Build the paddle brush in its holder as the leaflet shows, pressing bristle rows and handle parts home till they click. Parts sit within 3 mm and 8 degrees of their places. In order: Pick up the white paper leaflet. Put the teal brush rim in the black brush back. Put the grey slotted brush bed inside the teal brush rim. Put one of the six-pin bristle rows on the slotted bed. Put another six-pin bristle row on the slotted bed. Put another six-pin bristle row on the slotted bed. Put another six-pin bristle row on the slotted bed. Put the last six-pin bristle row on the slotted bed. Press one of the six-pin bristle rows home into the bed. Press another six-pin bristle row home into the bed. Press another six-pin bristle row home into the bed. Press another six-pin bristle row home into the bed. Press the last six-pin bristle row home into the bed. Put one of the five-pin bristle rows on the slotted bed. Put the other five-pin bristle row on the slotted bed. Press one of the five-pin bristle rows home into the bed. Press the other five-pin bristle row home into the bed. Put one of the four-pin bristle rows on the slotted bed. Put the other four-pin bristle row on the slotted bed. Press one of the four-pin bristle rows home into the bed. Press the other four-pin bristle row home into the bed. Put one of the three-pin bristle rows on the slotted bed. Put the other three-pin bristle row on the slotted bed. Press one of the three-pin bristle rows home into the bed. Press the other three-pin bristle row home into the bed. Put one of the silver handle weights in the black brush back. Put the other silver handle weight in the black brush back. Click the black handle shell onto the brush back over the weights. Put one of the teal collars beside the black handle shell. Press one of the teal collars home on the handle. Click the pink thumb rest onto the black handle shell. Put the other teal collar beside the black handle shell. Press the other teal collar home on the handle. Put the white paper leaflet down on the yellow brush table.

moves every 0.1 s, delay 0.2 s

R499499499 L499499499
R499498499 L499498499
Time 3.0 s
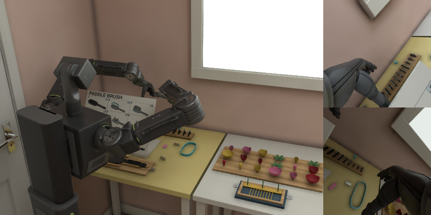C524 R513690648500600500561500579081t513490603i518589604m503590605r489590602l476588586e521641557 L472683695500600500439500421080t513510603i518411604m503410605r489410602l476412586e382635679

R499494499e499496501 L499494499e501496501
R500489499e500490501 L499489499e501490501
R500482499e500483501 L499483499e501484501
R500477499e499478501 L499477499e501478501
R499471499e499474501 L500471499e502475500
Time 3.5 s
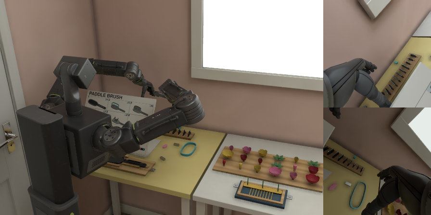C524 R513688649500600500561500579081t513490603i518589604m503590605r489590602l476588586e521639557 L472681695500600500439500421080t513510603i518411604m503410605r489410602l476412586e382634679

R499467499e499472501 L500467499e502473500
R499467499e499472501 L500467499e501472500
R499469499e499472501 L499469498e501473500
R499473499e499474501 L499473499e501474501
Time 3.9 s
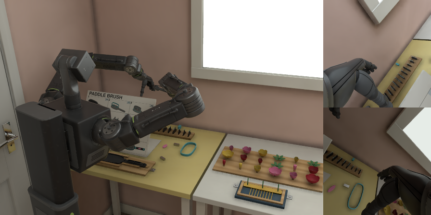C524 R513680648500600500561500579081t513490603i518589604m503590605r489590602l476588586e521631557 L473673695500600500439500421080t513510603i518411604m503410605r489410602l476412586e382626679

R499474499e499474501 L499474499e501475501
R500474499e500475501 L499474499e501475501
R500473499e500474501 L499473499e501474501
R500471499e500473501 L499471498e501473501
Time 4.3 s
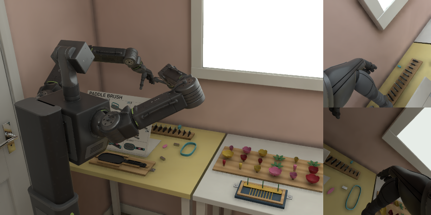C524 R513670649500600500561500579081t513490603i518589604m503590605r489590602l476588586e521622557 L472663695500600500439500421080t513510603i518411604m503410605r489410602l476412586e382617679

R499472498e499472502 L500472499e501473501
R499471498e499472502 L500471499e501473501
R499471499e499472502 L500471499e502473501
R499471499e499472502 L499471499e501473501
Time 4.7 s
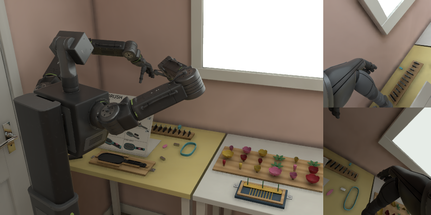C524 R514661648500600500561500579081t513490603i518589604m503590605r489590602l476588586e521613557 L472654695500600500439500421080t513510603i518411604m503410605r489410602l476412586e381608679

R499471499e499472502 L499471499e501472501
R499470499e499471501 L499470499e501472500
R499472499e499473501 L499472498e501473501
R499472499e499473501 L499472498e501474501
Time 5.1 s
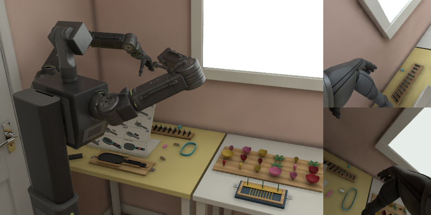C524 R513652648500600500561500579081t513490603i518589604m503590605r489590602l476588586e521604557 L473645695500600500439500421080t513510603i518411604m503410605r489410602l476412586e382598679

R500473499e500474502 L499473499e501474501
R500472499e500473501 L499472499e501473501
R500472499e500473501 L499472499e501473501
R499472498e499473502 L499473499e501473501
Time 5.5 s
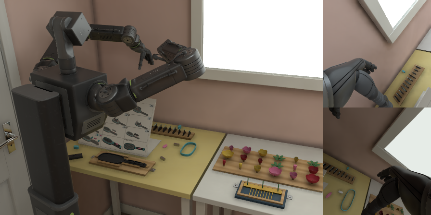C524 R513643649500600500561500579081t513490603i518589604m503590605r489590602l476588586e521595557 L472636695500600500439500421080t513510603i518411604m503410605r489410602l476412586e382589679

R499475498e499474502 L499475499e501474501
R499480499e500477502 L499480499e501478502
R499487499e499484502 L499487498e501485502
L499493499
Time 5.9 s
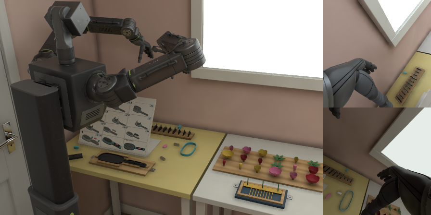C524 R513634648500600500561500579081t513490603i518589604m503590605r489590602l476588586e521586556 L472627695500600500439500421080t513510603i518411604m503410605r489410602l476412586e381580679

hold
hold
hold
hold
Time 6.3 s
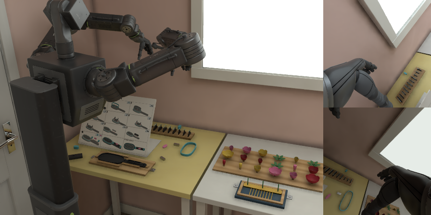C524 R513631648500600500561500579081t513490603i518589604m503590605r489590602l476588586e521582557 L472624695500600500439500421080t513510603i518411604m503410605r489410602l476412586e382576679

L500499498
L503505498500501501500
L512517498501504503500e513511508
L524535498501508505500e523523514
L538554494502512507500e534537519
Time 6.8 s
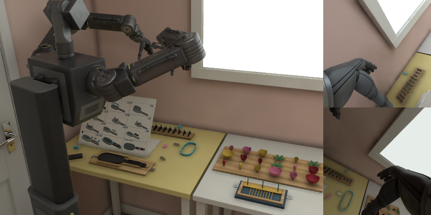C524 R513631648500600500561500579081t513490603i518589604m503590605r489590602l476588586e521582557 L473625695499600500439500421080t513510603i518411604m503410605r489410602l476412586e382576679

L551573486502517508500e544552521
L563589474502520508500e553567519
L572600459501524507500e559580513
Re499499501 L578605441500525504500e562591503
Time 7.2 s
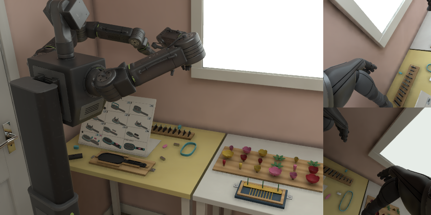C524 R513631649500600500561500579081t513490603i518589604m503590605r489590602l476588586e521582557 L483643688493600505428498430080t513510603i518411604m503410605r489410602l476412586e393586680

L581603424499526501500e561597490
L580594409498525497500e558598477
L575581401497523494500e553593465
L567565399496519492500e546583457
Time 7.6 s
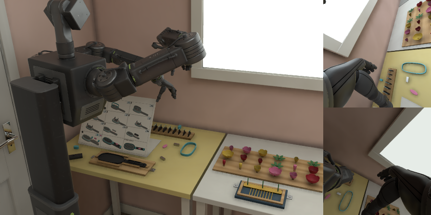C524 R514631648500600500561500579081t513490603i518589604m503590605r489590602l476588586e521581557 L499677661489599510412495453080t513510603i518411604m503410605r489410602l476412586e411613675

L557548405496515491500e538570454
L546533418496511491500e530555456
L534521436497508492500e522540463
L522511457498505494500e514525474
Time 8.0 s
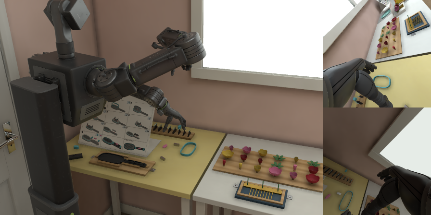C524 R514631648500600500561500579081t513490603i518589604m503590605r489590602l476588586e521581557 L507698624495600505404496472080t513510603i518411604m503410605r489410602l476412586e421640657

L511505476
hold
hold
hold
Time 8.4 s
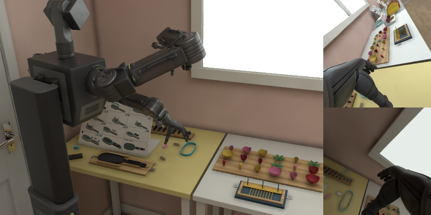C524 R514631648500600500561500579081t513490603i518589604m503590605r489590602l476588586e521581557 L509702608500600500402500478080t513510603i518411604m503410605r489410602l476412586e423651646

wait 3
L498499499
L497498499
hold
hold
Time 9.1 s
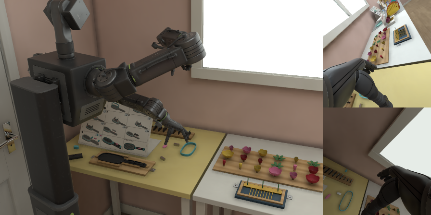C524 R514631648500600500561500579081t513490603i518589604m503590605r489590602l476588586e521581557 L509703608500600500402500478080t513510603i518411604m503410605r489410602l476412586e423651645

hold
hold
B493498508
B479494522
B464489538
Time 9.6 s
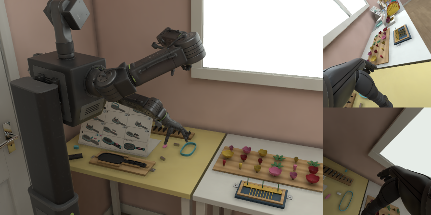C524 R514631648500600500561500579081t513490603i518589604m503590605r489590602l476588586e521581557 L508702608500600500402500478080t513510603i518411604m503410605r489410602l476412586e423651646

B453485550
B447483557
B447483557
B453485551
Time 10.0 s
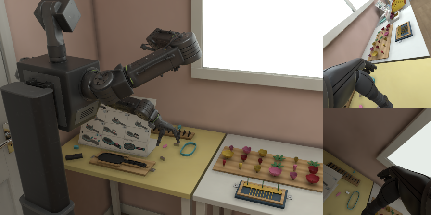C524 R497631646500600500551500586081t513490603i518589604m503590605r489590602l476588586e517581555 L497702605500600500406500467080t513510603i518411604m503410605r489410602l476412586e410651635

B464489540
B479494524
hold
hold
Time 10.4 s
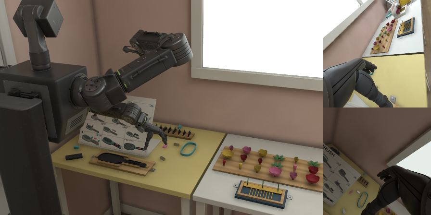C524 R479631640500600500539500592081t513490603i518589604m503590605r489590602l476588586e510581554 L485702599500600500411500454080t513510603i518411604m503410605r489410602l476412586e393651616

hold
hold
hold
L484502497500495500500
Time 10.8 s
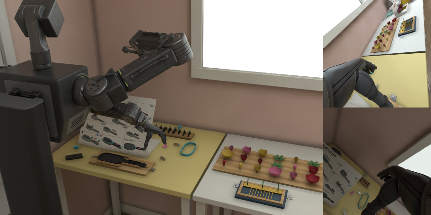C524 R479632642500600499538501592081t513490603i518589604m503590605r489590602l476588586e510581555 L484703601500600500411500453080t513510603i518411604m503410605r489410602l476412586e392651615

L468508501500490500500
L449514505500484500500
L438517506500481500500e453520508
L431519505500478500500e449520506
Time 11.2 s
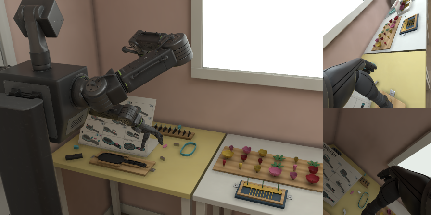C524 R479631640500600500538500592081t513490603i518589604m503590605r489590602l476588586e510581554 L479704601500600500415500448080t513510603i518411604m503410605r489410602l476412586e389653616

L429519503500477500500e450511509
R499499498 L429519502500477500500e462482525
L429520502500477501500e477454538
L428521505500477501500e491437542
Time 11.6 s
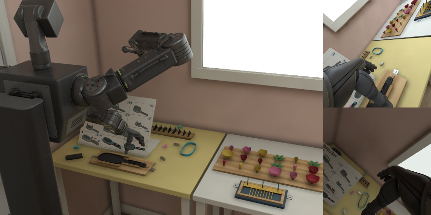C524 R479631641500600500538500592081t513490603i518589604m503590605r489590602l476588586e510581554 L458710606501600500429501429080t513510603i518411604m503410605r489410602l476412586e373659621

L427521508499477502500e499438534
L433518508499479502500e502449524
L444513506499482502500e503462515
L463508503e503477508
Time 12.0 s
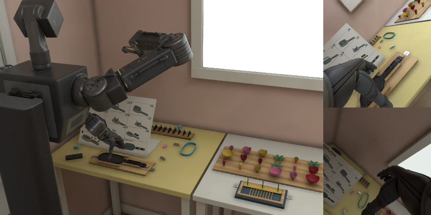C524 R479631641500600500538500592081t513490603i518589604m503590605r489590602l476588586e510581554 L436717611502600500449501414080t513510603i518411604m503410605r489410602l476412586e369644633

L480504502500494501500e503487504
Le502495501
hold
hold
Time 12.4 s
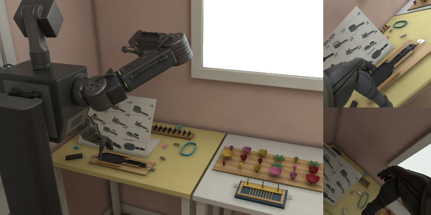C524 R479631641500600500538500592081t513490603i518589604m503590605r489590602l476588586e510581554 L425720614501600500460500408080t513510603i518411604m503410605r489410602l476412586e370635637

L499499499
R493503503t500505501i500495501m500494500r500495500l500496502
R485509510t500511501i500489501m500489500r500489500l500492504
R474516519t500511501i500487501m500488500r500488500l500492504
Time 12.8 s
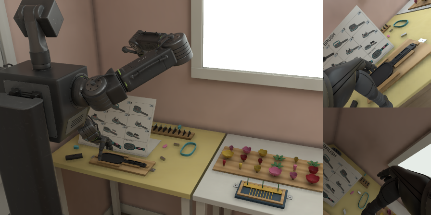C524 R479631641500600500538500592081t513490603i518589604m503589605r489590602l476588586e510581554 L425720614500600500461500408080t513510603i518411604m503410605r489410602l476412586e371634637

R464523528t500512500i500489500m500488500r500488500l500494503
R457528533t500511500i500489500m500488500r500488500l501492502
R454530535t500511500i500491500m500490500r500490500l501489502e460510546
R452531535t500512500m500497500e456512545
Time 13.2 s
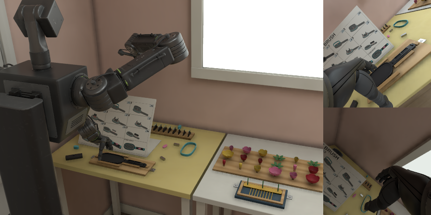C524 R472637649500600499539501592057t513504605i518573606m503574605r490574602l476578590e506582562 L425719614500600500461500408080t513510603i518411604m503410605r489410602l476412586e371634637

R453531535t500501500i500499500m500498500r500499500l500499500
R453531536t500503500i500497500m500498500r500499500l500498500
R453531536502501500500t500499500i500499500
R453531536
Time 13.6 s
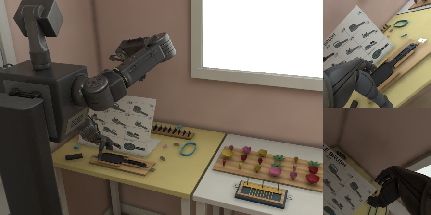C524 R459647663500600499538501592041t513513605i518566606m503568605r490567602l477570592e495586579 L424719614500600500461500408080t513510603i518411604m503410605r489410602l476412586e371634637

R453531536e443527530
R453531536
R454530535
R460529530e444540516
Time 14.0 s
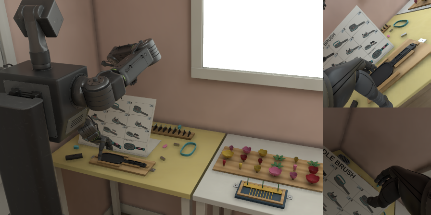C524 R446658677500600499539501592039t513513605i518565606m503566605r490566602l477568592e481594593 L424719614500600500461500408080t513510603i518411604m503410605r489410602l476412586e371634637

R471528521e458540510
R483522512e474533505
R493514505
hold
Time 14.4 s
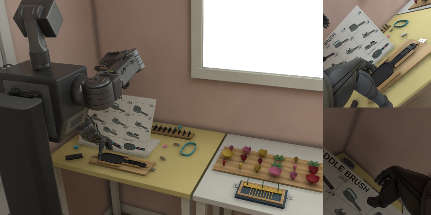C524 R436667689500600499539501592040t513513605i518565606m503566605r490566602l477568592e464605601 L424719614500600500461500408080t513510603i518411604m503410605r489410602l476412586e371634637

hold
hold
hold
hold
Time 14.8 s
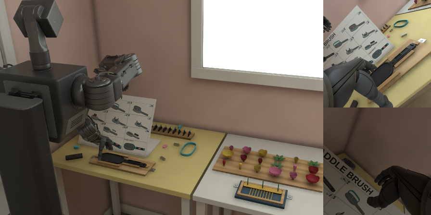C524 R435670690500600500539500592040t513513605i518565606m503566605r490566602l477568592e461610602 L424719614500600500461500408080t513510603i518411604m503410605r489410602l476412586e371634637

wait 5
R500498497
hold
hold
hold
R499507500
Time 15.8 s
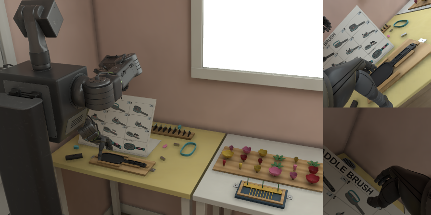C524 R435670690500600500539500592040t513513605i518565606m503566605r490566602l477568592e461610602 L424719614500600500461500408080t513510603i518411604m503410605r489410602l476412586e371634637

R498515502e491519500
R498522503e490528499
R498523502e490530499
R499524500e492528498
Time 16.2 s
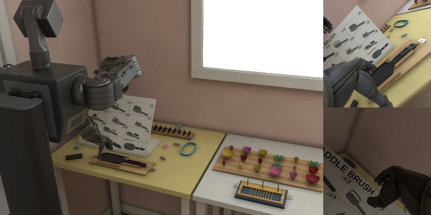C524 R434672691500600500539500592040t513513605i518565606m503566605r490566602l477568592e460612602 L424719614500600500461500408080t513510603i518411604m503410605r489410602l476412586e371634637

R500522499e493524497
R501515498e495517498
R500508498
hold
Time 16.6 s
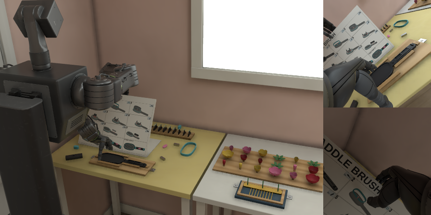C524 R434680691500600500539500592040t513513605i518565606m503566605r490566602l477568592e458620602 L424719614500600500461500408080t513510603i518411604m503410605r489410602l476412586e371634637

Rt500503500i500496500m500497500r500497500l500499500
Rt500505500i500494500m500495500r500495500l500496500
Ri500494500m500495500r500495500
Rt500505500i500494500m500495500r500495500l500496500
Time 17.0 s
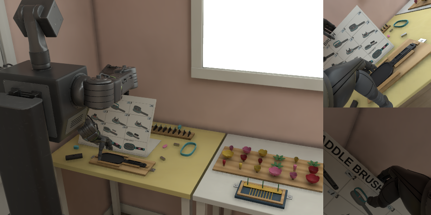C524 R434682691500600500539500592036t513515605i518563606m503564605r490565602l477567592e457623602 L424719614500600500461500408080t513510603i518411604m503410605r489410602l476412586e371634637

Rt500505500i500494500m500495500r500495500l500496500
Rt500505500i500493500m500495500r500495500l500496500
Rt500505500i500493500m500495500r500495500l500496500
Rt500505500i500493500m500495500r500495500l500495500
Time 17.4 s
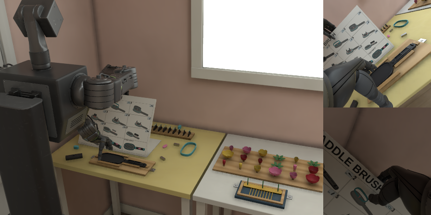C524 R434682691500600500539500592023t513521605i518555606m503558605r490558602l477561592e457623602 L424719614500600500461500408080t513510603i518411604m503410605r489410602l476412586e371634637

R501499498t500505500i500493500m500495500r500495500l500495500
Rt500505500i500493500m500495500r500494500l500495500
Rt500505500i500497500m500495500r500494500l500494500
Rt500501500i500499499m500495500r500494500l500494500
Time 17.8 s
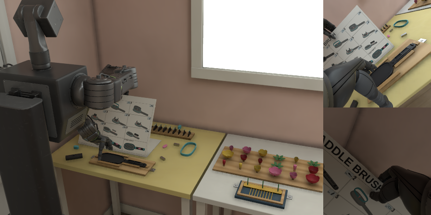C524 R434682691500600500539500592010t513527605i518548606m503551605r490552602l477556592e457623602 L424719614500600500461500408080t513510603i518411604m503410605r489410602l476412586e371634637

Rt500502499i500498498m500494500r500494500l500494500
Ri500498499m500494500r500495500l500494500
Rt501512497i499491497m500499499r500493500l500491500
Rt501519494i499488496m500500498
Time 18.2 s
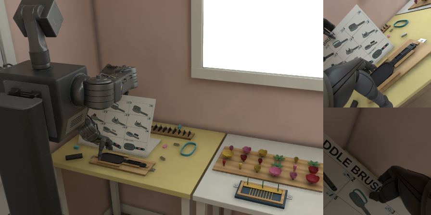C524 R434681691500600500539500592009t513524605i518547607m503545606r490544603l477548592e457622602 L424719614500600500461500408080t513510603i518411604m503410605r489410602l476412586e371634637

Rt502526491i499487495m500499497l501497499
Rt502525492i499491497l503496498
Rm500499500
Rr501497498l502497499
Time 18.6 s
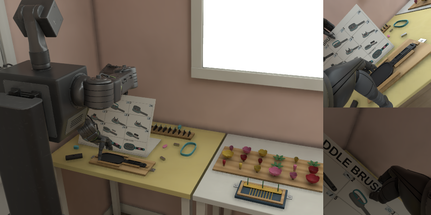C524 R434681691500600499539501592005t512525605i518541605m503543603r489539603l476544593e457622602 L424719614500600500461500408080t513510603i518411604m503410605r489410602l476412586e371634637

hold
hold
R498496490
R496492481
R494488473
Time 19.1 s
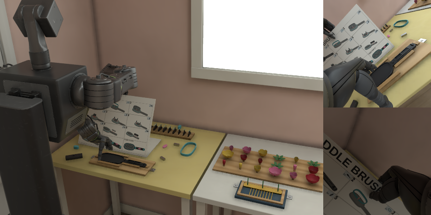C524 R434681691499600499539501592005t512525605i517542606m503542604r490539602l476544592e457622602 L424719614500600500461500408080t513510603i518411604m503410605r489410602l476412586e371634637

R493487469
R493487467
R493486468i500494498
R494480474
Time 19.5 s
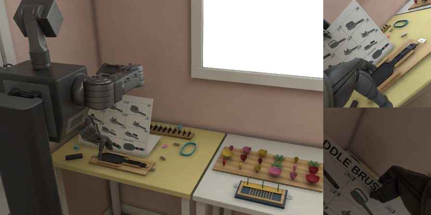C524 R431678684500600500539500592002t512526605i517540605m503542604r490539603l476543592e464620601 L424719614500600500461500408080t513510603i518411604m503410605r489410602l476412586e371634637

R496473482e511483499
R499461489r501495497e507468501
R503451492t501517493i500490496m500499499e507456499
R513444492t500515494l499500500e512448496
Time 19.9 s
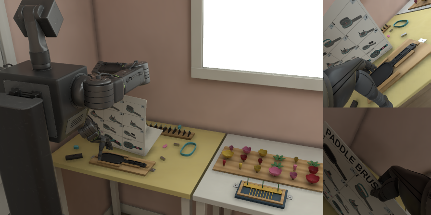C524 R428672676500600500539500592000t514531604i517543606m503542604r490539602l478541592e470617599 L424719614500600500461500408080t513510603i518411604m503410605r489410602l476412586e371634637

R526444489r500499499e522447490
R541451485e535452483
R553461481e543456476
R561470479t498517493i497491496r501496498e548466472
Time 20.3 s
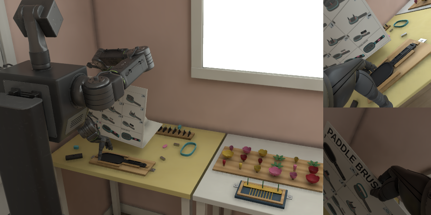C524 R432655673500600501539499592000t514531604i519542606m503542603r489539602l477541592e474602597 L424719614500600500461500408080t513510603i518411604m503410605r489410602l476412586e371634637

R563476478e551477468
R564478477e551486466
R564479477e549491464
R564479477t499515494i500489495e547494461
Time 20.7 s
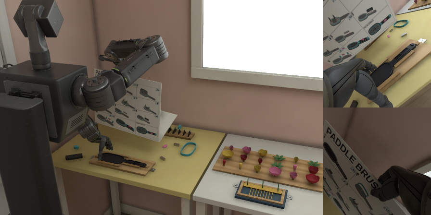C524 R450645664500600501539499592000t513532604i517543606m503542603r489539602l477541592e488589586 L424719614500600500461500408080t513510603i518411604m503410605r489410602l476412586e371634637

R564480477e544497459
R564480478e541501458
R564480478e537502457
R564479478e534503456
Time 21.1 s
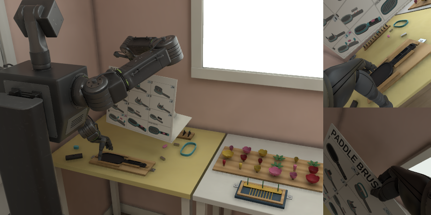C524 R470639654500600501539499592000t514532604i519543606m503542603r489539602l477541592e502587571 L424719614500600500461500408080t513510603i518411604m503410605r489410602l476412586e371634637

R563480477t498515494i497490497m500498499r501495498e530504456
R563480477e526506458
R562480477e523508459
R562479478e519508462
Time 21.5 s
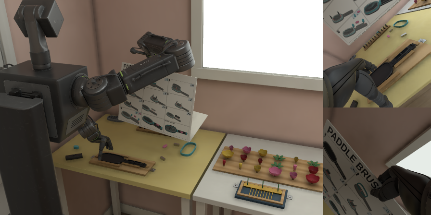C524 R490633644500600501539500592000t514532604i519543606m503542603r489539602l477541592e512587555 L425719614500600500461500408080t513510603i518411604m503410605r489410602l476412586e371634637

R562479478t498515494i499488495e516509464
R562480478e513508467
R562480478
R561480478500499499500
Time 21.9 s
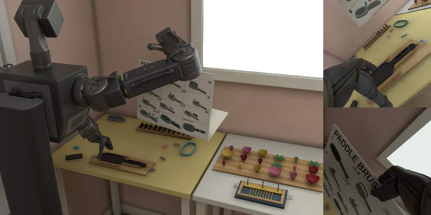C524 R510627634500600500539500592000t514531604i519543606m503542603r489537602l477541592e517590540 L425719614500600500461500408080t513510603i518411604m503410605r489410602l476412586e371634637

R558482479t497516494i497491497m501498499
R547490482
R534498487
R518502492
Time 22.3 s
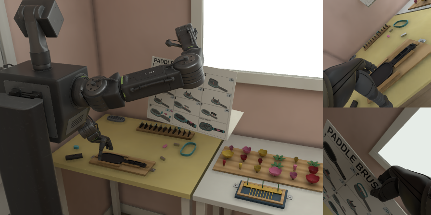C524 R529621624500600500538500592000t513531604i519543606m504542603r489538602l477541592e519593530 L425719614500600500461500408080t513510603i518411604m503410605r489410602l476412586e371634637

R507501496t498515494i498489496r502496498
hold
hold
hold
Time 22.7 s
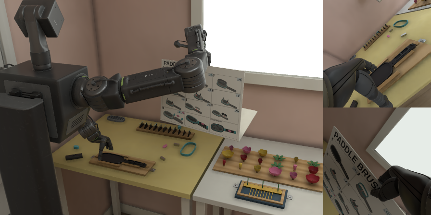C524 R535622621500600500538500592000t513531604i517543606m504541603r490537601l477541592e519596526 L425719614500600500461500408080t513510603i518411604m503410605r489410602l476412586e370634637

Ri501490496r500497499
hold
hold
R496498500i499492497r501497498
